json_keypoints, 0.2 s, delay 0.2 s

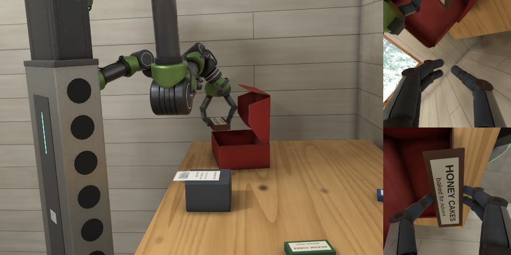R 417 -15 922, 0 1 -100, -86 51 0, 53, tips 0 -34 145, 12 36 146, -12 36 146. L 466 162 1034, 75 -61 -27, 36 71 -61, 14, tips 0 16 146, 12 -15 147, -12 -15 146. Base. Camera -513 -1129 1187, 58 79 -19, 80 -60 -4
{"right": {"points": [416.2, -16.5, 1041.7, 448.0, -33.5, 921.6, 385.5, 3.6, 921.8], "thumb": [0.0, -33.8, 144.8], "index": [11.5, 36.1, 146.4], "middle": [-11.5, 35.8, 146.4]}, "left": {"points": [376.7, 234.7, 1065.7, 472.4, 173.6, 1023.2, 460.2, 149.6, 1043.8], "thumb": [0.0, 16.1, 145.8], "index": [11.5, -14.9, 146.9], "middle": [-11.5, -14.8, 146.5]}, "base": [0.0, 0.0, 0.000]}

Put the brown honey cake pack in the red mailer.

{"right": {"points": [462.0, -55.0, 978.1, 485.6, -70.7, 857.9, 437.5, -38.5, 858.2], "thumb": [0.0, -19.9, 141.6], "index": [11.5, 23.3, 144.4], "middle": [-11.5, 23.1, 144.1]}, "left": {"points": [376.8, 234.4, 1065.8, 472.5, 173.4, 1023.2, 460.2, 149.3, 1043.8], "thumb": [0.0, 15.9, 145.8], "index": [11.5, -15.3, 147.2], "middle": [-11.5, -15.3, 147.1]}, "base": [-0.1, 0.1, 0.001]}
